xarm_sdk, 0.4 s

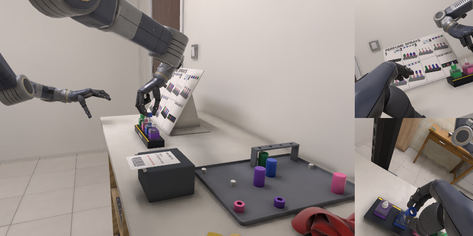R 517 -125 950, -15 -12 -98, -72 70 2, 13, tips 15 32 124, 24 61 125, 5 61 125, -10 43 56, -22 42 51. L 605 199 929, 16 -73 -66, -57 48 -66, 96, tips 15 12 123, 21 -106 124, 4 -106 125, -13 -107 122, -28 -104 102. Base. Camera -263 -584 1149, 89 39 -24, 41 -91 1
right.set_servo_cartesian([517.3, -124.6, 949.9, 178.9, -11.0, -134.1])
right.set_gripper_position(119)
right.move_thumb(14.9, 32.3, 123.8)
right.move_index(24.0, 60.6, 124.8)
right.move_middle(5.5, 60.8, 125.0)
right.move_ring(-10.1, 43.4, 55.8)
right.move_little(-21.7, 41.6, 50.5)
left.set_servo_cartesian([604.5, 199.0, 928.6, -135.0, -20.2, -149.0])
left.set_gripper_position(850)
left.move_thumb(15.1, 12.0, 123.1)
left.move_index(21.1, -105.7, 124.2)
left.move_middle(4.0, -106.2, 125.3)
left.move_ring(-12.5, -106.9, 121.6)
left.move_little(-28.1, -104.4, 102.2)
base.move(0.0, 0.0, 0.0)

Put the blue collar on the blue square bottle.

right.set_servo_cartesian([517.4, -125.2, 934.6, 179.0, -11.0, -134.1])
right.set_gripper_position(0)
right.move_thumb(15.9, 47.0, 119.2)
right.move_index(22.5, 53.8, 122.4)
right.move_middle(5.5, 51.6, 121.2)
right.move_ring(-10.2, 43.7, 55.6)
right.move_little(-21.0, 40.8, 51.2)
base.move(0.0, 0.1, 0.0)
